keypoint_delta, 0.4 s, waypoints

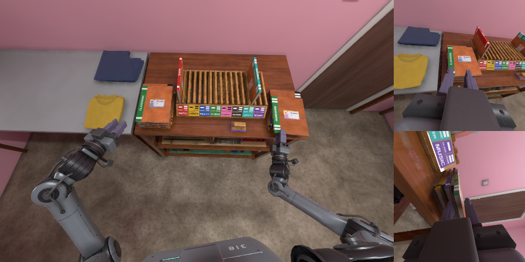R 454 723 268, 25 -1 97, 0 -100 -1, 28. L -317 534 238, 22 44 87, 97 0 -24, 28. Base. Camera 789, 0 93 36, 100 0 0

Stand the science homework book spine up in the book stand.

R502499509500502500500502501 L500500500 B500500500
